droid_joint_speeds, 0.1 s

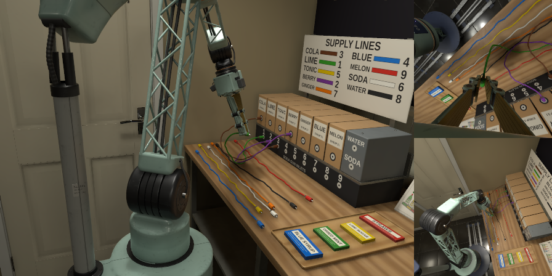R joints 37 14 116 -25 56 115, 413 -434 236, -26 -25 -93, 69 -73 0, 15. Torso joints 24. Base. Camera -791 156 638, 89 -32 -32, -33 -94 2

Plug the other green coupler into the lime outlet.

[-0.26, 0.19, -0.30, -0.01, 0.06, -0.34, 1.00, 0.000, 0.000, 0.000, 0.00]
